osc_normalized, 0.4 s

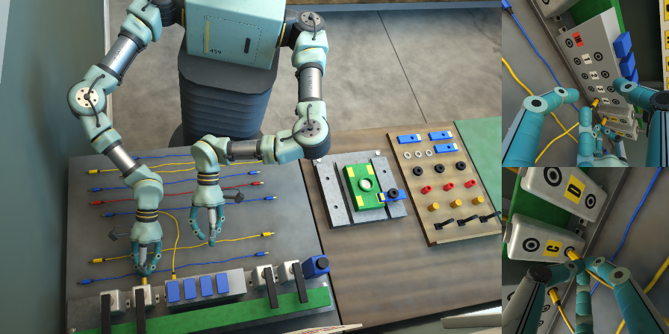R 753 -125 44, 83 10 -55, -54 -8 -84, 0, tips 0 -9 145, 8 2 150, -7 1 149. L 644 35 121, 81 17 -56, 51 27 82, 38, tips 0 47 147, 15 -9 147, -15 -9 146. Base. Camera 906 54 1134, -44 6 -90, -13 98 13

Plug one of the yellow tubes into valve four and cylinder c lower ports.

[0.060, 0.025, 0.013, 0.000, 0.000, 0.000, 1.00, 0.000, 0.000, 0.000, 0.000, 0.000, 0.000, 0.000, 0.000, 0.000, -0.004, -0.003, 0.002, 0.000, 0.000, 0.000, 0.46, 0.000, 0.000, 0.000, 0.000, 0.000, 0.000, 0.000, 0.000, 0.000, -0.002, -0.001, -0.001]
